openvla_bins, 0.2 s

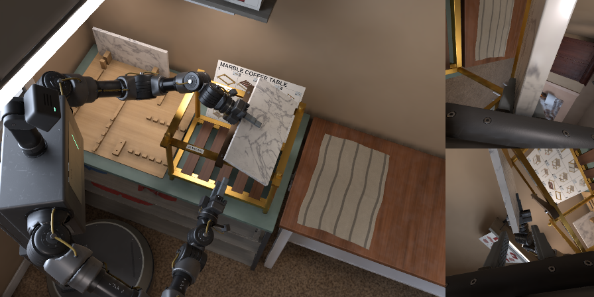R -3 121 1557, 34 -81 48, -45 30 84, 40. L 127 -88 1683, 82 52 26, 46 -30 -84, 16. Base. Camera 1849, 5 -49 -87

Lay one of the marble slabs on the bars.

133 116 136 128 129 128 92 130 133 135 128 128 128 0 128 128 128
